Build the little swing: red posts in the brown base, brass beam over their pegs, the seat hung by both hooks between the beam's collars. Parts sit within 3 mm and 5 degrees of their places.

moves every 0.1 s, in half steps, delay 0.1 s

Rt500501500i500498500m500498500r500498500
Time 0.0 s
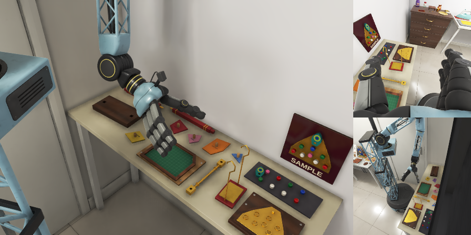C538 R510640423574545449446495416152t500408676i530590678m500590678r470590678e455496485

Rt500493496
Rt500500499i500483505m500483505r500483505
Rt500502500i500483505m500483505r500483505
Rt500505502i500483505m500483505r500483505
Rt500506502i500483503m500483503r500483503
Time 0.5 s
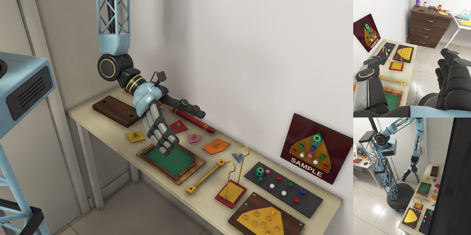C538 R510640423574545449446495416148t500407675i530578682m500578682r470578682e455496485

Rt500505502i500483503m500483503r500483503
Rt500505501i500483502m500483502r500483502
Rt500505501i500483501m500483501r500483501
Rt500505501i500483500m500483500r500483500
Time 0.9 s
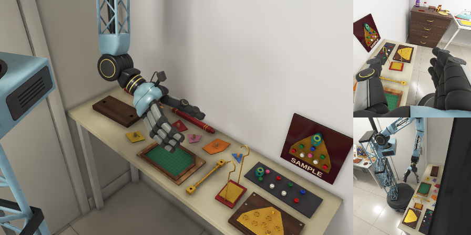C538 R510640423574545449446495416122t500413677i530558686m500558686r470558686e455496485

Rt500507501i500483499m500483499r500483499
Rt500507501i500483499m500483499r500483499
Rt500509501i500483498m500483498r500483498
Rt500510500i500483497m500483497r500483497
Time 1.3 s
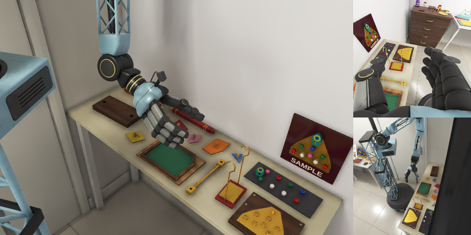C538 R510640423574545449446495416099t500418678i530540685m500540685r470540685e455496485

R496500512503500501500t500511500i500483496m500483496r500483496
R488502532504498499500t500511500i500484496m500484496r500484496
R478506558509496499500t500511499i500485495m500485495r500485495
R468508579514494500500t500511498i500489495m500489495r500489495
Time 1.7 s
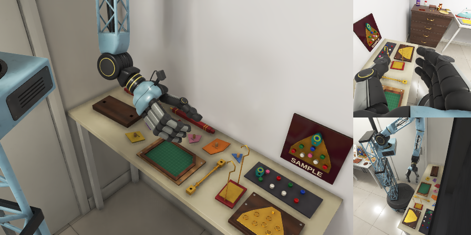C538 R510640424574545450446496416066t500430678i530519682m500519682r470519682e453495485

R463510594517492501500t500511498i500492496m500492496r500492496e465482509
R462510599519492500500t500509498i500494496m500494496r500494496e467482508
R462510599520492501500t500506499i500495496m500495496r500495496
R461510600521490503500i500496496m500496496r500496496
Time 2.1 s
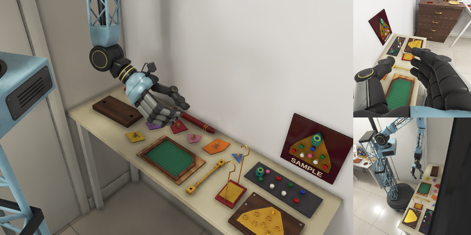C538 R502642444576550460450506414038t500444677i530505676m500505676r470505676e446492487

R461508600522490505500i500496496m500496496r500496496
R461508600523492506500i500496496m500496496r500496496
R461508597524492508500e482480495
R462508599526490507500e488480493
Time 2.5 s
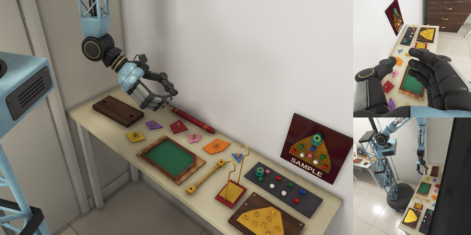C538 R494644466577558473455518413030t500447676i530500671m500500671r470500671e438488488

R461508597525490510500
R459508598528490513500
R461506597527492516500
R461506597527492518500
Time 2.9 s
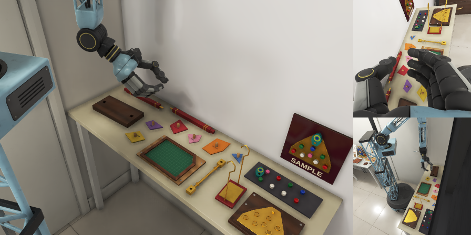C538 R486646487574566489459532415028t500447676i530498669m500498669r470498669e436484487

R463506596528492520500e514482481
R461506597527492523500e523484480
R463506596524492525500e525484479
R464506598521494529500e527488480
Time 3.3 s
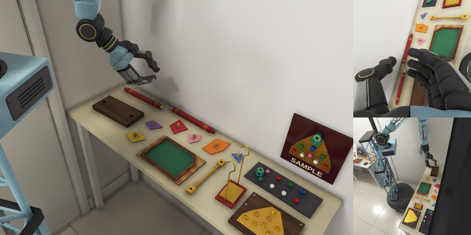C538 R477648508564576506458542420028t500447676i530498669m500498669r470498669e437481484

R462506599520494530500e530492480
R464506598516496532500
R463508596513496534500
R462508599509498535500
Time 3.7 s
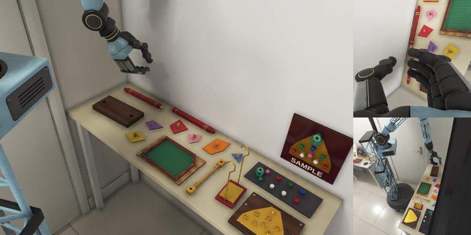C538 R469649529547586519452543424028t500447676i530498669m500498669r470498669e441480481

R466508594505498533500e538520496
R469508587500500529500e566534490
R476506573498500526500e568538491
R482506557497500521500e548534497
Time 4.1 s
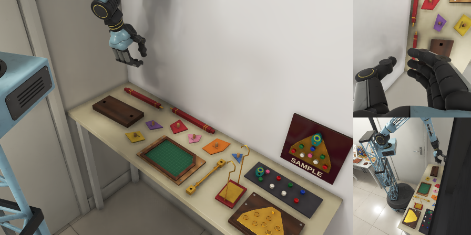C538 R460651549527594522443534425028t500447676i530498669m500498669r470498669e449484480

R485504543498500516500e535530499
R488504529e528524499
R495502515501500504500e519516497
R497500507e509506499
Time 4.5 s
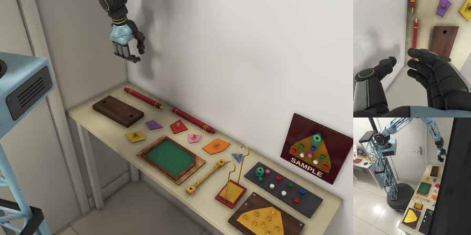C538 R457652559517596520439526425028t500447676i530498669m500498669r470498669e457490480

Re503502498
hold
hold
R502500499
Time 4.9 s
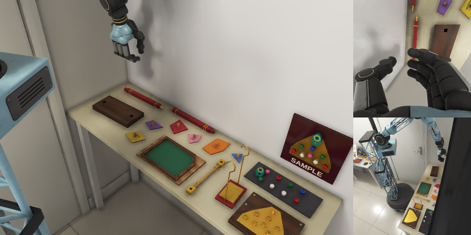C538 R456652560516597520439526425028t500447676i530498669m500498669r470498669e458491480

hold
R500504500
R500514500e498512501
R500526500e500526500
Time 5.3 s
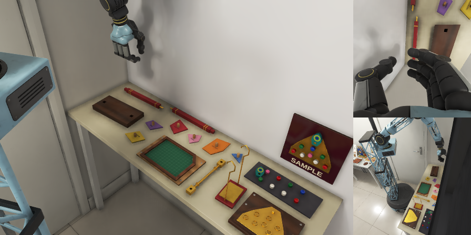C538 R456653560516597520439526425028t500447676i530498669m500498669r470498669e458491480

R499536498e501536497
R500542500e500542500
R500552500e499548506
R500548500e499546506
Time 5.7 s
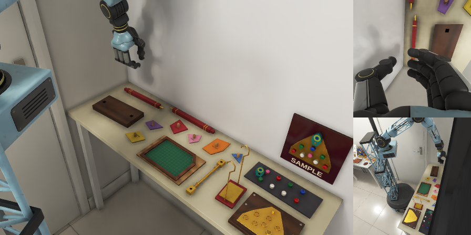C538 R456661560516597520439526425028t500447676i530498669m500498669r470498669e458499480

R500544500e498542501
R500542500e498544501
R500542500e500542500
R500538500e500540500
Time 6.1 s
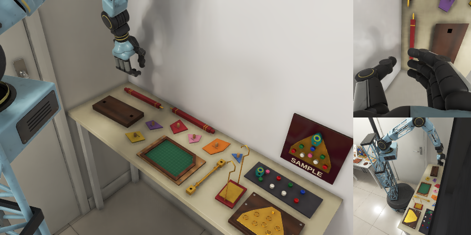C538 R456670560516597520439526425028t500447676i530498669m500498669r470498669e458508481

R500540500e500540500
R499540498e500540500
R500538500e500540500
R500538500e500540500
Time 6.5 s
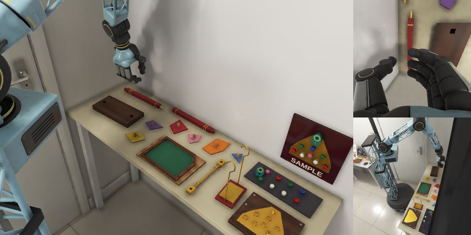C538 R456679560516597520439526425028t500447676i530498669m500498669r470498669e458517481

R502538499e500540500
R500540500e500540500
R500540500e500540500
R500540500e500540500
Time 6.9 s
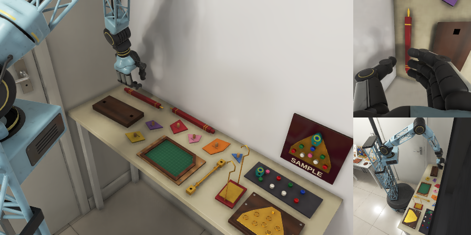C538 R456688560516597520439526425028t500447676i530498669m500498669r470498669e458525481

R500540500e500540500
R500538500e499540498
R500540500e499542498
R500540500e501542497
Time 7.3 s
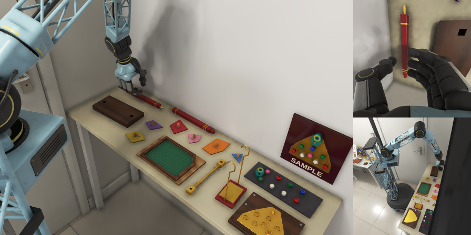C538 R456695560516597520439526425028t500447676i530498669m500498669r470498669e458534481

R500532500e501536494
R500520500e502524496
Re502510499
hold
